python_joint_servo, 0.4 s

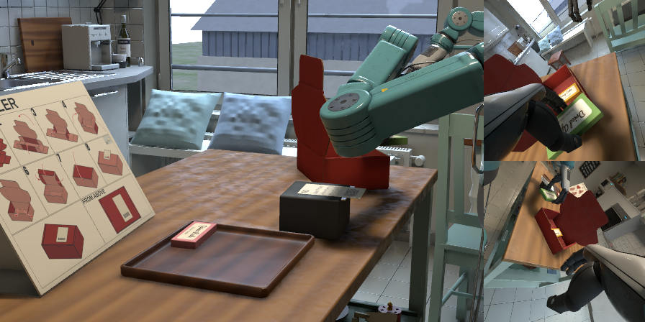R joints 94 105 -79 121 112 -61 -46, 371 -414 1025, 14 -10 -99, 57 82 0, 55, tips 15 12 125, 21 81 126, 4 82 125. L joints 70 23 -64 131 52 -93 46, 374 4 980, -5 3 -100, -70 72 5, 52, tips 15 -11 124, 21 -78 125, 4 -79 125. Torso joints 286. Base. Camera -14 1496 1253, 42 -88 -21, -90 -43 0
right.servo_j([1.641, 1.828, -1.387, 2.108, 1.957, -1.066, -0.801])
right.gripper.move(0.055)
right.move_thumb(0.015, 0.012, 0.125)
right.move_index(0.021, 0.081, 0.126)
right.move_middle(0.004, 0.082, 0.125)
left.servo_j([1.229, 0.409, -1.117, 2.278, 0.914, -1.631, 0.801])
left.gripper.move(0.052)
left.move_thumb(0.015, -0.011, 0.124)
left.move_index(0.021, -0.078, 0.125)
left.move_middle(0.004, -0.079, 0.125)
torso.move(0.286)
base.move(0.000, 0.000, 0.000)

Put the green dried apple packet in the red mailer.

right.servo_j([1.641, 1.829, -1.388, 2.108, 1.959, -1.065, -0.803])
right.move_index(0.021, 0.082, 0.126)
left.servo_j([1.270, 0.230, -1.156, 1.907, 0.869, -1.442, 0.581])
left.gripper.move(0.037)
left.move_thumb(0.016, -0.031, 0.121)
left.move_index(0.021, -0.065, 0.123)
left.move_middle(0.004, -0.071, 0.123)
